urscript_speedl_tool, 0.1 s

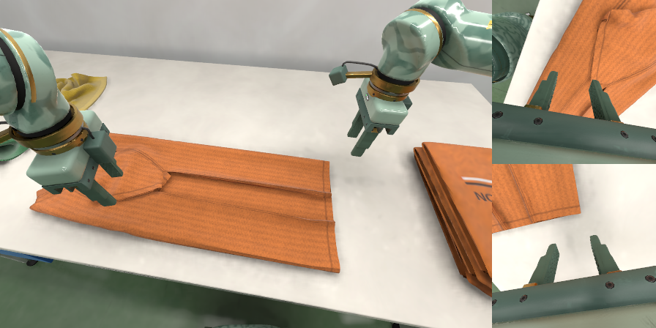R 240 324 316, -1 100 -1, 17 2 99, 48. L -238 309 194, -1 100 2, -15 -3 99, 48. Base. Head 0 52. Camera 1237, 0 79 62, 100 0 0

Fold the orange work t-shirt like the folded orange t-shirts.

speedl(in_tool([0.014, -0.009, 0.030, 0.05, 0.06, 0.57]), a=5) # right
rq_move(144) # right
speedl(in_tool([-0.151, -0.056, 0.016, -0.03, 0.02, -0.50]), a=5) # left
rq_move(143) # left
set_base([0.000, 0.000, 0.00])
set_head([0.00, 0.00])
